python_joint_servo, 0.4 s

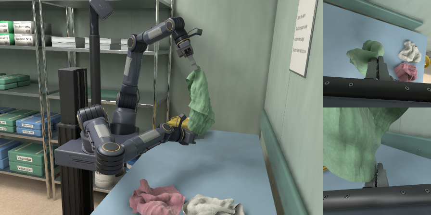R joints -129 -83 -106 120 24 -28 -121, 533 -10 971, 67 70 -22, 72 -69 0, 2. L joints -62 25 -27 63 -15 77 43, 486 -10 1296, 50 -14 -86, 10 -97 22, 2. Torso joints 513. Base. Camera 664 -1243 1409, -25 94 -24, 96 27 3
right.servo_j([-2.259, -1.454, -1.846, 2.093, 0.413, -0.480, -2.104])
right.gripper.move(0.002)
left.servo_j([-1.079, 0.428, -0.479, 1.091, -0.264, 1.350, 0.754])
left.gripper.move(0.002)
torso.move(0.513)
base.move(0.000, 0.000, 0.000)

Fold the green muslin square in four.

right.gripper.move(0.000)
left.servo_j([-0.912, 0.385, -0.457, 1.156, -0.190, 1.268, 0.515])
left.gripper.move(0.006)
